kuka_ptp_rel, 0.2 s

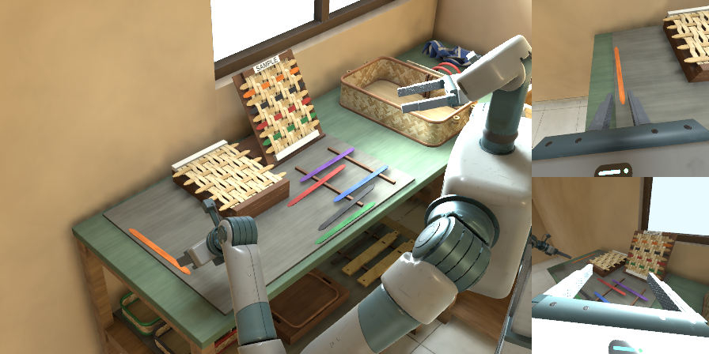R joints -19 30 79 144 -77 83 -4, 341 -451 1108, 89 37 -25, 33 -92 -20, 128. L joints 34 30 -30 120 -150 88 26, 676 178 916, 66 -22 -72, -31 -95 0, 34. Torso joints 702. Base. Camera -4 1152 2030, 35 -72 -60, -90 -43 -1

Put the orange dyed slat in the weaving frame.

L: PTP_REL {A1 -0.13, A2 -0.30, A3 -0.28, A4 -0.92, A5 -0.43, A6 -0.82, A7 -0.31}
